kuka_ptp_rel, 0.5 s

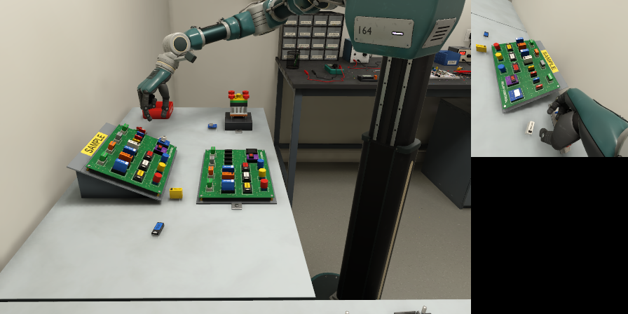R joints -46 65 36 97 83 -44 -14, 386 -514 99, 0 7 -100, 100 2 0, 19, tips 15 23 124, 15 71 126, 6 44 74, -10 40 66, -22 39 59. Torso joints 826. Base. Camera 876 420 456, -59 -68 -44, -76 65 1

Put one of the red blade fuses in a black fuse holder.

PTP_REL {A1 9.47, A2 0.25, A3 -8.25, A4 -5.62, A5 -32.31, A6 -4.23, A7 48.06}
GRIP(18.9)
